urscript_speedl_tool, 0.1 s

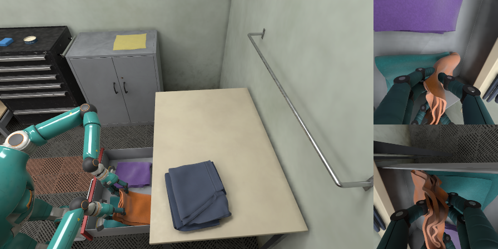R -318 1040 364, 48 86 16, -86 50 -7, 5, tips 0 -12 145, 12 12 145, -12 8 149. L -325 1038 474, 51 84 -18, 86 -51 7, 4, tips 0 12 145, 12 -9 146, -12 -9 148. Base. Camera 1802, 0 74 67, 100 0 0

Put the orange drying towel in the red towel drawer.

speedl(in_tool([0.003, 0.109, 0.031, -0.19, 0.05, -0.01]), a=5) # right
rq_move(255) # right
set_thumb([0.000, 0.000, 0.000]) # right
set_index([0.000, 0.000, 0.000]) # right
set_middle([0.000, 0.000, 0.000]) # right
speedl(in_tool([0.006, -0.108, 0.022, 0.19, -0.02, -0.07]), a=5) # left
rq_move(255) # left
set_thumb([0.000, 0.000, 0.000]) # left
set_index([0.000, 0.000, 0.000]) # left
set_middle([0.000, 0.000, 0.000]) # left
set_base([0.000, 0.000, 0.00])
